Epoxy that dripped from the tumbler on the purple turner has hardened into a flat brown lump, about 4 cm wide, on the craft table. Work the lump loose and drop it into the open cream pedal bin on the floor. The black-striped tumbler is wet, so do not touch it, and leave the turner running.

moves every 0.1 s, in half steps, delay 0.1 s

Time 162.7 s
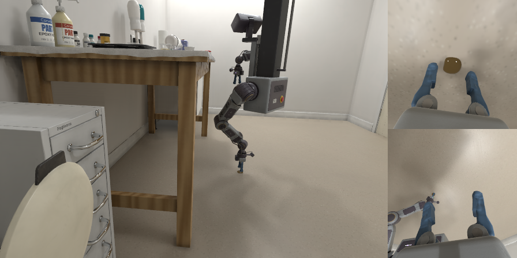C515 R591531744500600500566500575072e615474691 L589676640500600500500500400054e546583622

hold
hold
hold
hold
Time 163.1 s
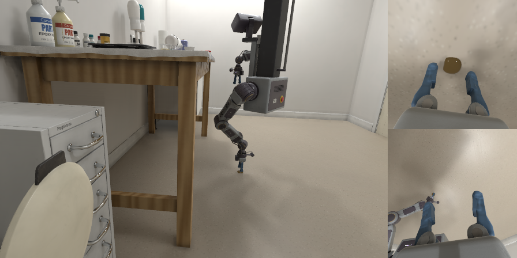C515 R591531744500600500566500575072e615474691 L589676640500600500500500400054e546583622

hold
hold
hold
hold
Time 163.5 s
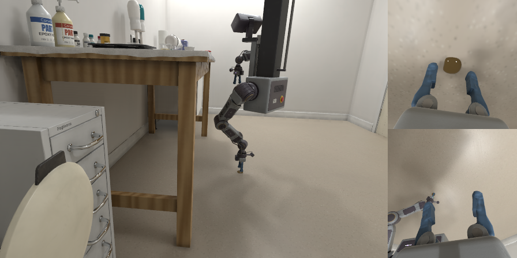C515 R591531744500600500566500575072e615474691 L589676640500600500500500400054e546583622

hold
hold
hold
hold
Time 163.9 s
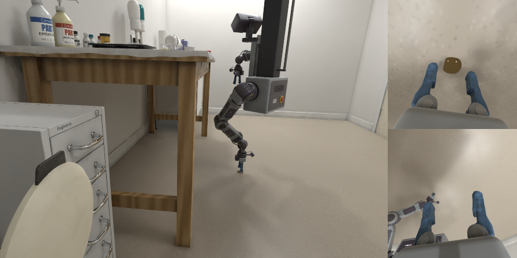C515 R591531744500600500566500575072e615474691 L589676640500600500500500400054e546583622

L500502500500502500490
L500506500
L501512498
L501516498
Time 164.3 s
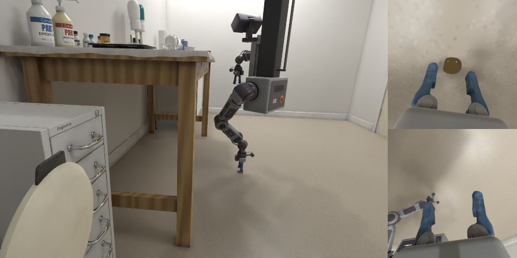C515 R591531744500600500566500575072e615474691 L589676640500600500500500400052e546583622

L501518498
L499520497
L499520497
L499518497
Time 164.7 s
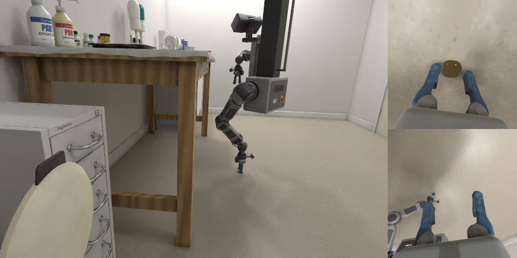C515 R591531744500600500566500575072e615474691 L589680639500600500500500400044e548584622

L501514498
L501516498
hold
hold
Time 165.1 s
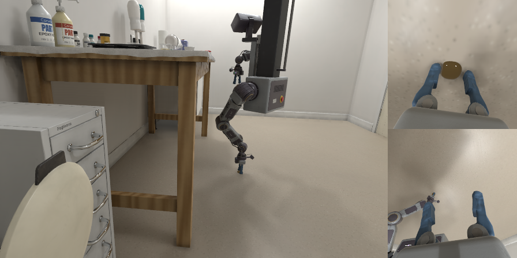C515 R591531744500600500566500575072e615474691 L589681639500600500500500400044e549584622

hold
hold
hold
L501516498500500500490
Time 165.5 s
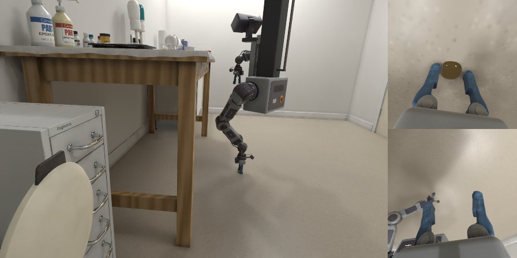C515 R591531744500600500566500575072e615474691 L589681639500600500500500400044e548585622

L501516498500500500490
L501516498500500500490
hold
hold
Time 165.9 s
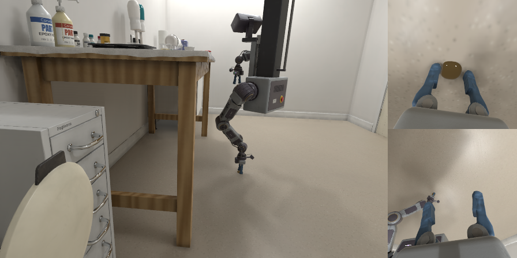C515 R591531744500600500566500575072e615474691 L589681639500600500500500400044e548585622

hold
L500516496500500500490
hold
hold
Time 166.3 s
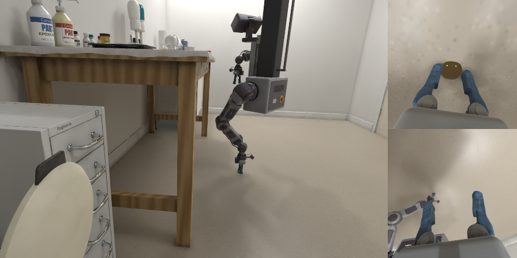C515 R591531744500600500566500575072e615474691 L589680639500600500500500400038e548585622

hold
L501516498500500500492
hold
hold
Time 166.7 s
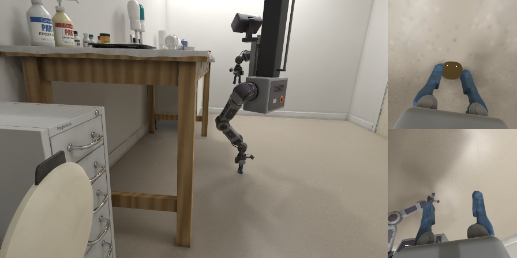C515 R591531744500600500566500575072e615474691 L589680639500600500500500400032e548585622

L501516498500500500504
hold
hold
hold
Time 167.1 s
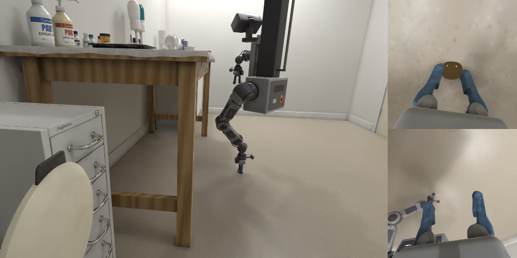C515 R591531744500600500566500575072e615474691 L589681639500600500500500400032e548585622

hold
hold
hold
hold
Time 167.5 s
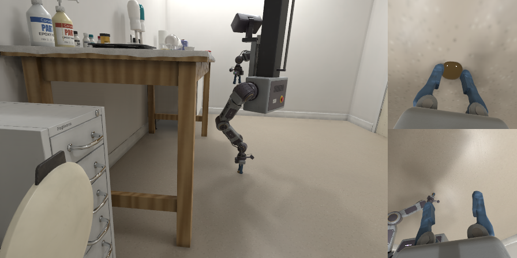C515 R591531744500600500566500575072e615474691 L589681639500600500500500400032e548585622

hold
L501514498
L501510498
L501506498
